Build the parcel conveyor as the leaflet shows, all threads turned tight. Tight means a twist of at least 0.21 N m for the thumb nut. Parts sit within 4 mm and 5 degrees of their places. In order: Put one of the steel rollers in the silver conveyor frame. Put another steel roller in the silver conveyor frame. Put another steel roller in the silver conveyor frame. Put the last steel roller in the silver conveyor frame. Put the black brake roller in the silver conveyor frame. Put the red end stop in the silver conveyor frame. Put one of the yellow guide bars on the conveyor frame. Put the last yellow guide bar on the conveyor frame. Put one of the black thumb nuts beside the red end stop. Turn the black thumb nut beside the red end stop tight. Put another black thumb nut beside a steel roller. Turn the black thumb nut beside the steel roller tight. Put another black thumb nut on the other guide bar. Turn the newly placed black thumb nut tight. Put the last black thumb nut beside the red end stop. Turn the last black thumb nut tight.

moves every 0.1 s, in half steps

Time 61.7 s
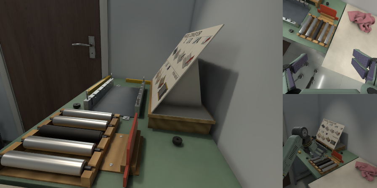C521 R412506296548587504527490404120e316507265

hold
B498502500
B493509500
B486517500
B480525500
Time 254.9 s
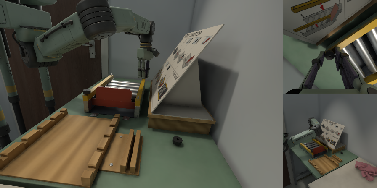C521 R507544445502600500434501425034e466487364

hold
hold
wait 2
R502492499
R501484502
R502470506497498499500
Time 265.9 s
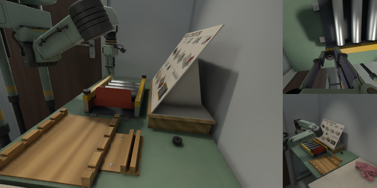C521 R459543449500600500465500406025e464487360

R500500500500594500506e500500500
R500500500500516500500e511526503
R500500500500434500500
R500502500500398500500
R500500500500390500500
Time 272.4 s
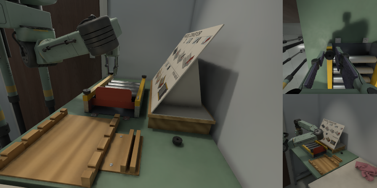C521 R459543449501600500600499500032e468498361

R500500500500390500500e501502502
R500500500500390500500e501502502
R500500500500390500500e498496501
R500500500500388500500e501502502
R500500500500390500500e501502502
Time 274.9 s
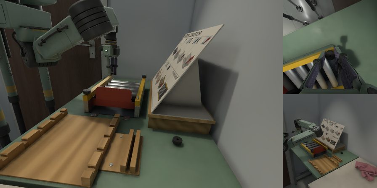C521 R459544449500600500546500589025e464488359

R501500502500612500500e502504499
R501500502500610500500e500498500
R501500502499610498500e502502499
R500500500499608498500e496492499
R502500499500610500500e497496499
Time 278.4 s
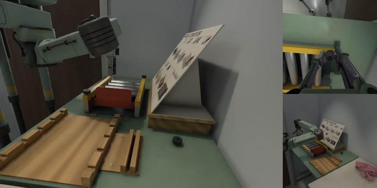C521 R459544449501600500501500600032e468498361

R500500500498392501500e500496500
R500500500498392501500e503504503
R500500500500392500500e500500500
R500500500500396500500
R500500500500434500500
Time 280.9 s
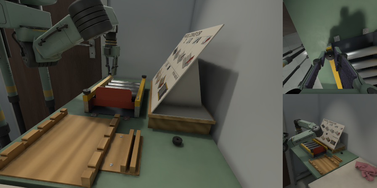C521 R459544449500600500590500456025e464487359

R502500499499612498500e501500502
R502500499499612498500e497496499
R501500497499610498500e500500500
R501500497499612498500e498496501
R501500497500610500500e498498501
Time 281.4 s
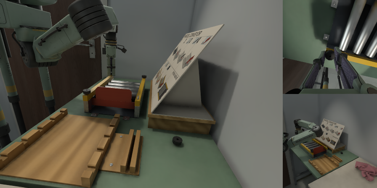C521 R459544450500600500507500400025e464487359

R501500497500610500500e500502500
R499500498498610501500e498494501
R499500498498596501510e504508501
R499500498500520500507e516536505
R499500498500436500500
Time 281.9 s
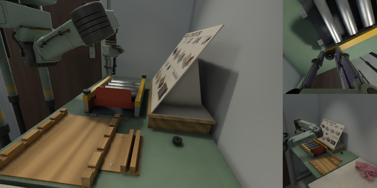C521 R459544449500600500452501412032e465490359

R500500500498396501500e526554510
R500500500498390501500e516532510
R500502500500388500500e507518502
R500500500500390500500e502504499
R500500500500390500500e501500502
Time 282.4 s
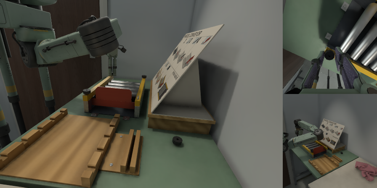C521 R459544449500600500550500413032e468498361

R500500500500390500500e497494499
R500500500500388500500e503506501
R500500500500390500500e500500500
R501500502500388500500e500498500
R500500500500392500500e497494499
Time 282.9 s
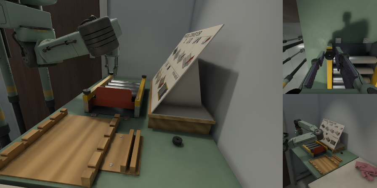C521 R459544449501600500600499490032e468498361

R500500500500392500500e503506501
R500500500500392500500e500500500
R500500500500388500500e497494499
R500500500500390500500e500500500
R500500500500390500500e501502502
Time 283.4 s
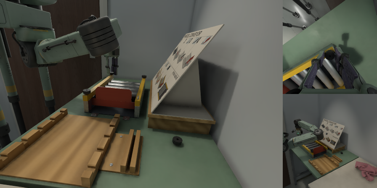C521 R459544449501600500552500586032e468498361

R500500500500390500500e501504504
R500500500500388500500e497494499
R500500500500388500500e502506499
R500500500498390501500e501500497
R500500500498390501500e501498502
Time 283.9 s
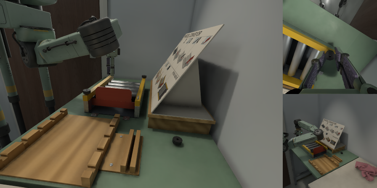C521 R459544449500600500453500588032e469498361

R500500500500388500500e497494499
R500500500500396500500
R500500500500438500500
R500500500500476500500
hold
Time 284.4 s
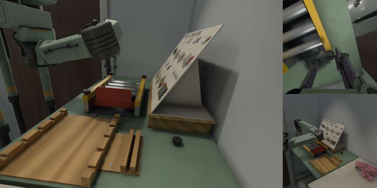C521 R459544449500600500411500545032e470501362

R500500500
R500500500500508500488
R500500500500546500500
R500500500500588500500e482454489
R500500500500606500500
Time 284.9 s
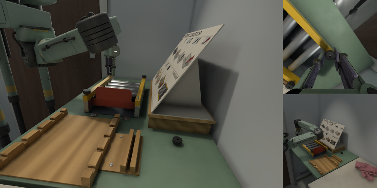C521 R459544449501600500439501579026e468496361

R500500500500610500500
R500500500500610500500e484466495
R500500500500612500493e489478497
R500500500500610500504e496492499
R500500500500612500500e496492499
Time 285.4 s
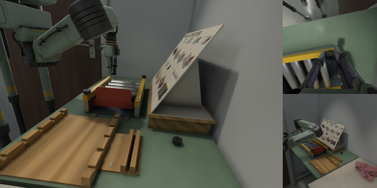C521 R459544449500600500528500596025e464487359

R500500500500608500500e500500500
R500500500500612500500e500500500
R500500500499612498500e500500500
R500500500499610498500e503502501
R502500499500610500500e498496501
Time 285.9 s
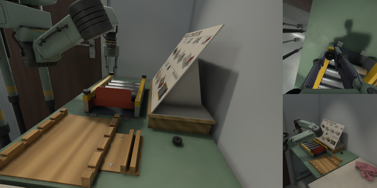C521 R459544449500600500599500515025e464487360

R502500499500612500500e500502500
R502500499500610500500e499500498
R502500499500610500500e500500500
R502500499499612498500e502502499
R502500499499612498500e497496499
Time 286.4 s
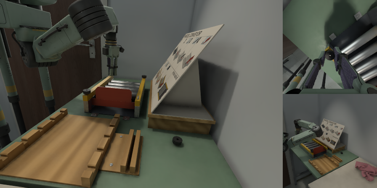C521 R459544450500600500563500423025e464487359

R501500497500608500500e499500503
R501500497500610500500e497498499
R501500497500612500500e500502500
R499500498500610500500e502506499
R499500498500608500500e498496501
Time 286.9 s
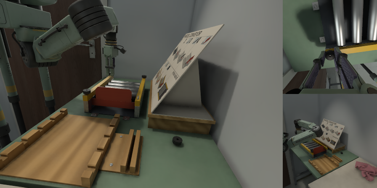C521 R459544450500600500465500406025e464487359

R499500498500594500510e504510499
R499500498500518500507e516536505
R500500500500436500500
R500500500500396500500
R500500500500390500500e514532510
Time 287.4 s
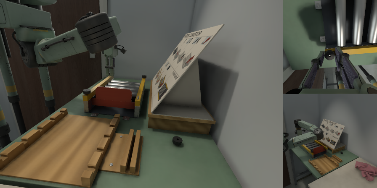C521 R459544449500600500492500400032e467496360

R500502500499392498500e508518506
R500502500500392500500e501502504
R500500500498388501500e503502503
R500500500500390500500e498494501
R500500500500388500500
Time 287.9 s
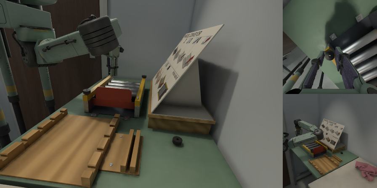C521 R459544449500600500581500442032e468498361

R499500498500390500500e499502498
R500500500500390500500e497494499
R500500500500390500500e497494499
R501500502500388500500e503504501
R500500500500392500500e500500500
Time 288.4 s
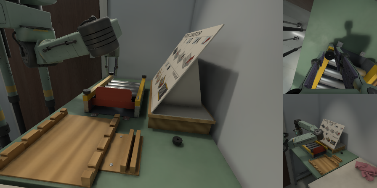C521 R459544449501600500592500540032e469498361

R500500500500390500500e497494499
R500500500500388500500e500500500
R500500500500388500500e500502500
R500500500500388500500e501504502
R500500500500390500500e497494497
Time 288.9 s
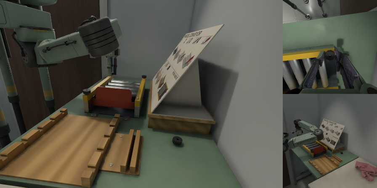C521 R459544449501600500512500599032e468498361

R500500500500390500500e501502504
R500500500498390501500e501496502
R500500500500392500500e501502502
R500500500500390500500e497494499
R500500500500396500500
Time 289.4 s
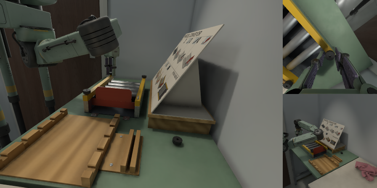C521 R459544449501600500422501562032e468498361

R500500500500436500500
R500500500500476500500
hold
hold
R500500500500546500488
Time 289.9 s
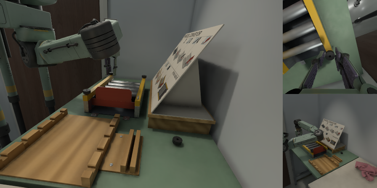C521 R459544449500600500413500549032e469500361

R500500500500592500500
R500500500500610500500e475442489
R500500500500612500500
R502500499500610500500e484466495
R502500499500610500500e491484499
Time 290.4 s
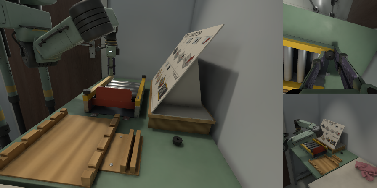C521 R459544449500600500497500600025e464488360

R502500499500612500493e500500500
R500500500500608500504e500500500
R500500500500610500500e500500500
R500500500500610500500e502504499
R500500500499608498500e498494501
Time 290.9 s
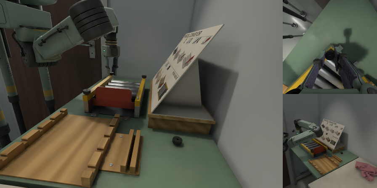C521 R459544449500600500584500554025e464488359

R500500500499608498500e497494499
R500500500500610500500e496492499
R500500500500610500500e499500498
R500500500500612500500e499500498
R500500500500610500500e500500500
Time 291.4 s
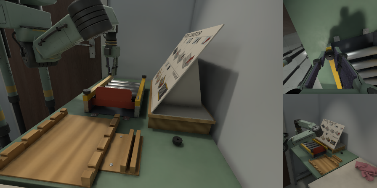C521 R459544449500600500589500455025e464487359

R500500500500612500500e502504499
R500500500500610500500e498498501
R500500500500610500500e500502500
R500500500500608500500e500500500
R500500500500610500500e500500500
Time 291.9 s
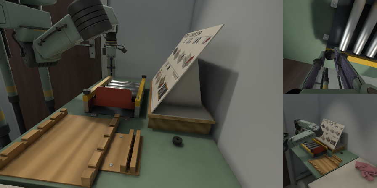C521 R459544449500600500506500400025e463487359

R500500500500610500500e502504499
R500500500500608500500e498496501
R500500500500596500510e505508503
R500500500500518500507e518538505
R500500500500436500500
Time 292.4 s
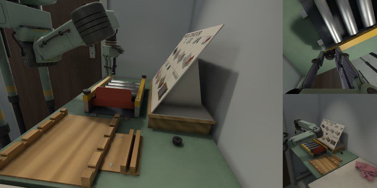C521 R459544449500600500452500413032e465490359

R500500500500398500500
R500500500500390500500e514532510
R500500500500388500500e508518506
R500500500500388500500e503506503
R500500500499388498500e503506503
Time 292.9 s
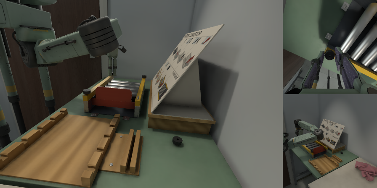C521 R459544449500600500550500413032e468498361

R500500500499388498500e498494501
R500500500500388500500e501502502
R499500498498392501500e500498500
R500500500500392500500e499500498
R500500500500392500500e497494499
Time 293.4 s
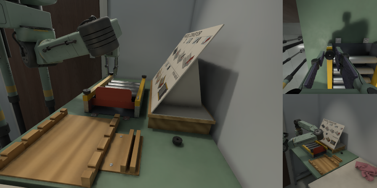C521 R459544449501600500600499499032e469498361

R500500500500390500500e501502502
R500500500500388500500e500500500
R500500500500388500500e497494499
R500500500498390501500e501500497
R500500500498390501500e503504501
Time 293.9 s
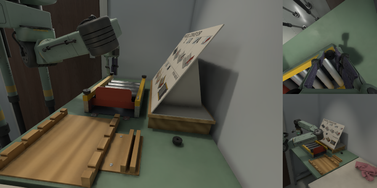C521 R459544449501600500551500586032e468498361

R500500500500390500500e501504504
R500500500500390500500e497492497
R500500500500390500500e501502502
R500500500500390500500e500502500
R500500500500390500500e500502500
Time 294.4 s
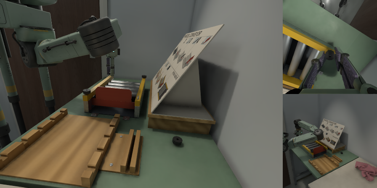C521 R459544449501600500452500588032e469498361

R500500500500390500500e497494499
R500500500498398501500
R500500500498438501500
R500502500500476500500
R500500500
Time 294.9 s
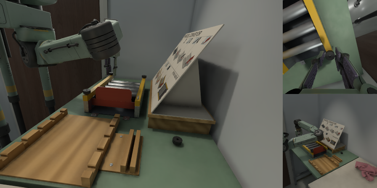C521 R459544449501600500411501545032e470501362

hold
hold
hold
R500500500500546500488e489474493
R500500500500592500500
R500500500500608500500
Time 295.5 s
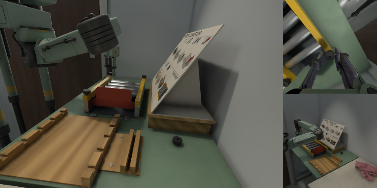C521 R459544449501600499431501572027e467495361

R500500500500610500500
R500500500502610499500e483466493
R500500500502610499500e489480497
R500500500500612500493e500500500
R500500500500612500504e500502500
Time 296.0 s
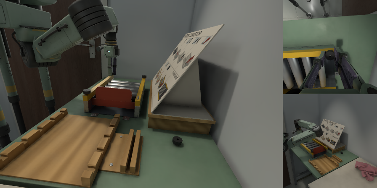C521 R459544449501600500527500596025e464488359

R500500500500612500500e500500500
R500500500500610500500e502504499
R501500502500608500500e500498500
R501500502500608500500e502502499
R502500499500612500500e496492499
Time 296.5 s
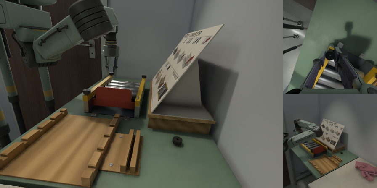C521 R459544449500600500597500526025e464488360

R502500499500606500500e497498499
R500500500500480500500e503504501
hold
hold
hold
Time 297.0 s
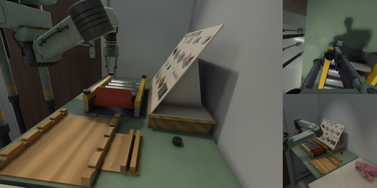C521 R459544450500600500599500514025e464488360

hold
R499500498500516500490
R499500498500530500500
R499500498500536500500e500502500
R499500498498538501500e509518501
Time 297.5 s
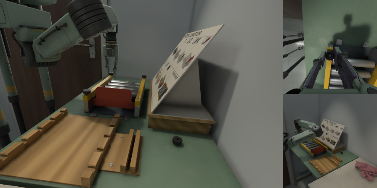C521 R459544450500600500600500497025e464487359

R499500498498538501500
R499500498500536500500
R499500498500522500500
R499500498498510501500
hold
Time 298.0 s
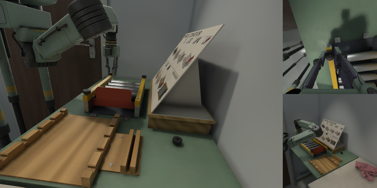C521 R459544450500600500597500474025e463487360

hold
R499500496500514500500e499500498
R499500496500526500500e503510497
R499500496498520501500
hold
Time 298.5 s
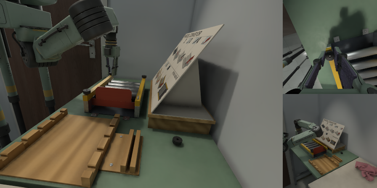C521 R459544450500600500593500464025e464488360

hold
R500500500500500500500
hold
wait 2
R499500498500500500510
R497500497
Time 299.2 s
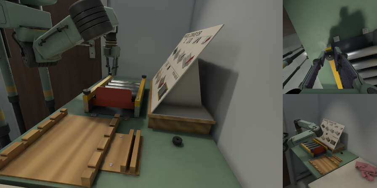C521 R459544450500600500593500463029e464488360

hold
R500498500
hold
hold
hold
R500492500
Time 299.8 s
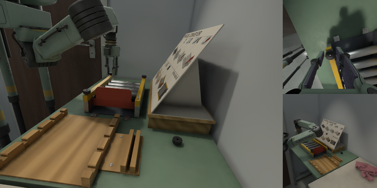C521 R459544449500600500593500463035e464487359

R499482498
R503466491498506501500
R508454479499512503503
R517452455501524502500
R525462429500536500500
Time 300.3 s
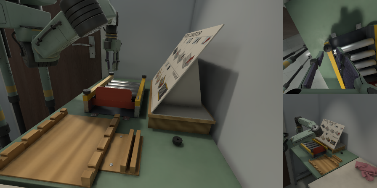C521 R460536446500600500591500458038e459484355

R533478405498548501500
R536492396497556503500
R538496391499558503500
R540494390498558501500
R542494388496560501500
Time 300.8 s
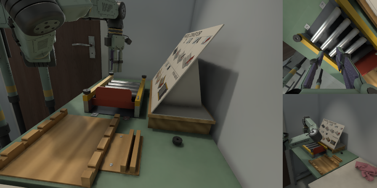C521 R471531416498600500556501417038e438486334

R540496390497558503500
R540496390499558503500
R540494388498558501500e438506470
R538494391496558501500
R540496390498558501500
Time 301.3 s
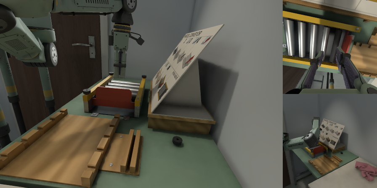C521 R481529386496600501503501400038e420487324

R540496390499558503500
R540494388499558503500
R540494388498558501500
R542496388500560500500
R541496392500558500500
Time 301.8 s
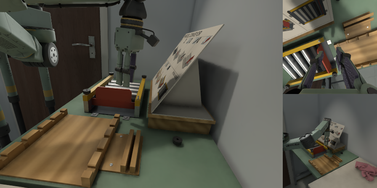C521 R491528356495600504450501413038e412486322

R543496392499558503500
R543496392499558503500
R546502401498558501500
R554516426498558501500
R566534451500558500500
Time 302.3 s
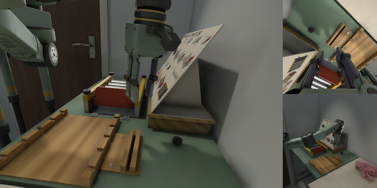C521 R503528328496600508412500453038e417486324

R581554483500556500500
R588568505500556500500
R585568517499552498500
R577562517499546498500
R557546515499532498500
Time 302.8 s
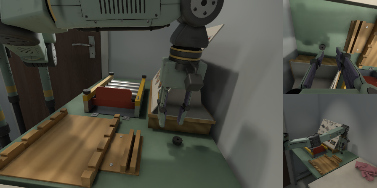C521 R524544327500599511400500501038e435493328

R537530511499520498500
R520512508499510498500
hold
hold
hold
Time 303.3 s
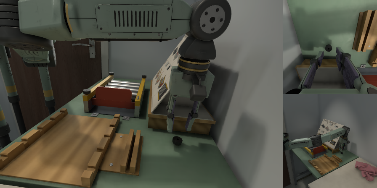C521 R529548329502599510401500510038e438495330

hold
hold
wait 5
R505518503
R508536504
R508554504
